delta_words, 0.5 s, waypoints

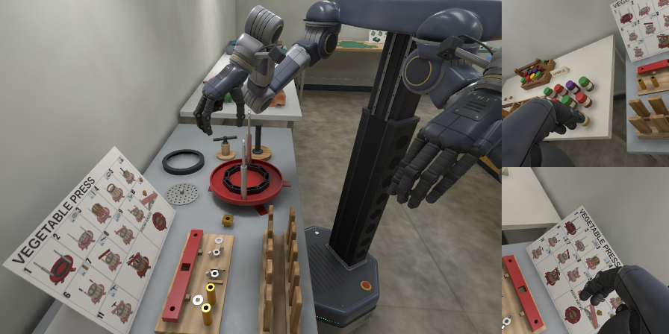R -63 276 598, 0 100 0, -88 0 -48, 68, tips 15 5 124, 24 86 126, 6 90 125, -10 40 66, -21 39 60. L 269 241 333, 0 100 0, 89 0 45, 96, tips 15 12 123, 21 -106 124, 4 -106 125, -13 -107 122, -28 -104 102. Base. Camera 666, 1 55 83, 100 -1 0

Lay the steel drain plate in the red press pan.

R right 42 down 17 away 89 ccw 1 close 39t500521500i500483500m501478500r500500501l500500500 L right 0 tipaway 0 B500500500
